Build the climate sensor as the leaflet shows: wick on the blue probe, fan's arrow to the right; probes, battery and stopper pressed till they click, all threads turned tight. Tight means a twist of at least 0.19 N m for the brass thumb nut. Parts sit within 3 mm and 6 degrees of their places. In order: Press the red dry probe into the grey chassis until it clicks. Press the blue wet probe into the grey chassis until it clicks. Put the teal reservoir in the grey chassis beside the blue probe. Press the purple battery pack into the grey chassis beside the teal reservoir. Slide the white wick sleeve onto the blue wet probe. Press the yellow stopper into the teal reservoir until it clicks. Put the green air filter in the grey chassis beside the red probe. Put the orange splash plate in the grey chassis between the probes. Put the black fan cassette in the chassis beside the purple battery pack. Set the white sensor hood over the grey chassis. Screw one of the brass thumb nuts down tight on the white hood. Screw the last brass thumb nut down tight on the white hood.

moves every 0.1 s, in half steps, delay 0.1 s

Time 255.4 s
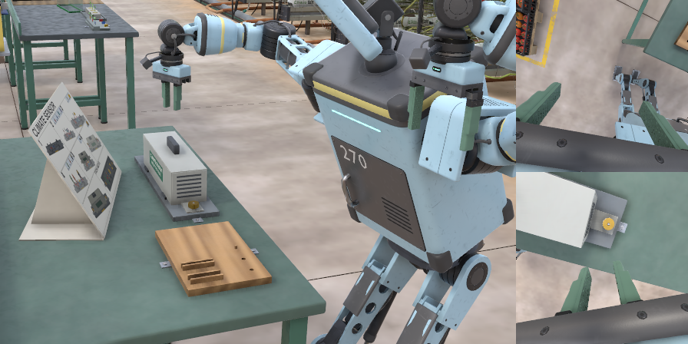C522 R442653749500600500421500562032e518603763 L579596524500600499449501586110e648573517

hold
hold
hold
hold
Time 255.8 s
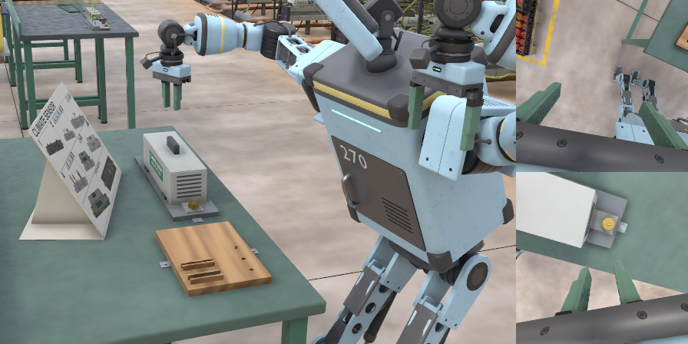C522 R442653749500600500421500562032e518603763 L579596524500600499449501586110e648573517

hold
hold
hold
hold
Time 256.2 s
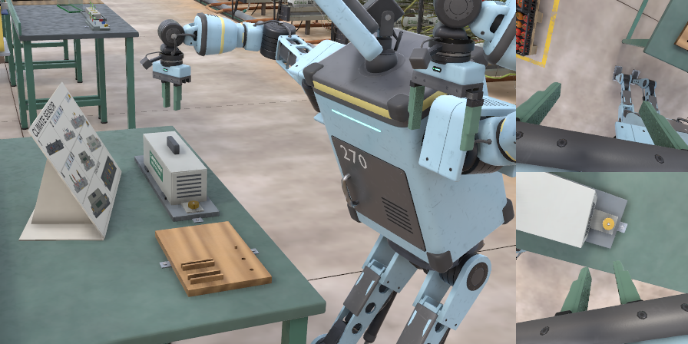C522 R442653749500600500421500562032e518603763 L579596524500600499449501586110e648573517

done
